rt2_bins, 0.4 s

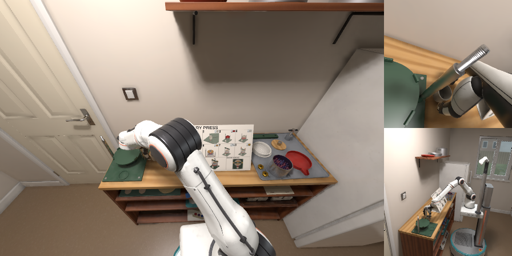R 615 351 60, 0 -1 -100, 84 -55 0, 73, tips 21 20 177, 34 114 178, 9 114 178, -14 57 94, -30 56 85. Base. Camera 26 151 774, 75 -7 -65, -9 -100 0

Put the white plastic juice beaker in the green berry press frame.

0 128 128 121 128 128 128 138 128 130 128 128 125 128 128 125 128 128 128 128 128 128 128 128 128 128
